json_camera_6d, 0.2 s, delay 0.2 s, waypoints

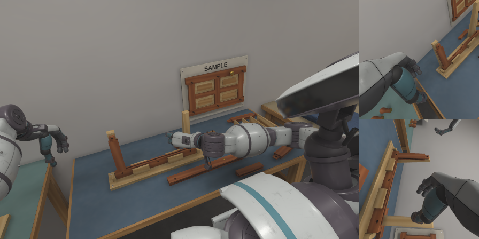R 10 93 1004, -1 -3 100, -99 -15 -2, 65, tips 21 15 153, 34 101 155, 9 101 154. L -472 138 794, 9 87 49, 8 48 -87, 61, tips 21 -17 153, 34 -99 155, 9 -99 154. Base. Camera 1610, -9 -86 -50
{"right": {"position": [0.010, 0.093, 1.004], "rotation": [-0.154, 0.988, 0.027, -0.988, -0.154, -0.019], "gripper": 0.065, "thumb": [0.021, 0.015, 0.153], "index": [0.034, 0.101, 0.155], "middle": [0.009, 0.101, 0.154]}, "left": {"position": [-0.472, 0.138, 0.794], "rotation": [0.993, -0.114, 0.025, 0.077, 0.484, -0.872], "gripper": 0.061, "thumb": [0.021, -0.017, 0.153], "index": [0.034, -0.099, 0.155], "middle": [0.009, -0.099, 0.154]}, "base": [0.000, 0.000, 0.000]}

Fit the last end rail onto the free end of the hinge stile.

{"right": {"position": [0.139, 0.069, 1.024], "rotation": [-0.282, 0.953, -0.108, -0.954, -0.267, 0.140], "gripper": 0.066, "thumb": [0.021, 0.015, 0.153], "index": [0.034, 0.100, 0.155], "middle": [0.009, 0.101, 0.154]}, "left": {"position": [-0.472, 0.139, 0.794], "rotation": [0.994, -0.110, 0.027, 0.078, 0.496, -0.865], "gripper": 0.061, "thumb": [0.022, -0.016, 0.153], "index": [0.034, -0.098, 0.155], "middle": [0.009, -0.099, 0.154]}, "base": [0.000, 0.001, 0.000]}
